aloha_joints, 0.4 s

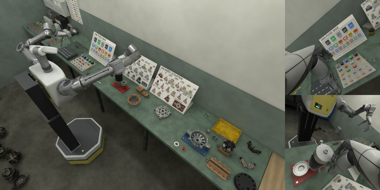R joints 105 56 -117 70 -21 83 68, 623 -195 231, 0 -1 -100, -58 81 -1, 0, tips 18 41 122, 20 61 123, 7 49 68, -12 46 60. L joints -10 85 44 138 87 -89 42, 432 457 305, 0 0 -100, -100 0 0, 104, tips 9 10 133, 25 -112 135, 6 -113 135, -11 -113 131. Torso joints 702. Base. Camera -165 -1180 1254, 49 43 -76, 68 -74 2
[-0.167, 1.486, 0.763, 2.407, 1.518, -1.557, 0.740, 1.00, 0.009, 0.010, 0.133, 0.025, -0.112, 0.135, 0.006, -0.113, 0.135, -0.011, -0.113, 0.131, 1.831, 0.979, -2.044, 1.221, -0.368, 1.443, 1.189, 0.00, 0.018, 0.041, 0.122, 0.020, 0.061, 0.123, 0.007, 0.049, 0.068, -0.012, 0.046, 0.060, 0.702, 0.000, 0.000, 0.000]

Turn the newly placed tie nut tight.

[-0.167, 1.488, 0.760, 2.404, 1.517, -1.555, 0.739, 1.00, 0.009, 0.010, 0.133, 0.025, -0.112, 0.135, 0.006, -0.113, 0.135, -0.011, -0.113, 0.131, 1.968, 1.201, -2.190, 1.612, -0.372, 0.757, 1.911, 0.00, 0.019, 0.051, 0.118, 0.021, 0.054, 0.119, 0.007, 0.048, 0.068, -0.011, 0.046, 0.060, 0.702, 0.000, 0.000, 0.000]
